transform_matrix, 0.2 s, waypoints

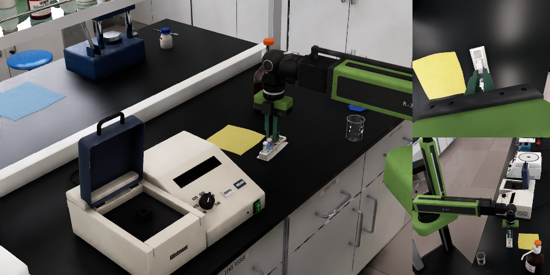R 509 382 850, 0 0 -100, -73 -69 0, 12. Camera -1068 906 1813, 85 -17 -50, -21 -98 -3
matrix: 0.686 -0.728 0.000 0.509 -0.728 -0.686 -0.001 0.382 0.001 0.000 -1.000 0.850; gripper: 0.012

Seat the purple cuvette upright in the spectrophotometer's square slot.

matrix: 0.686 -0.728 0.000 0.509 -0.728 -0.686 -0.001 0.382 0.001 0.000 -1.000 0.858; gripper: 0.009
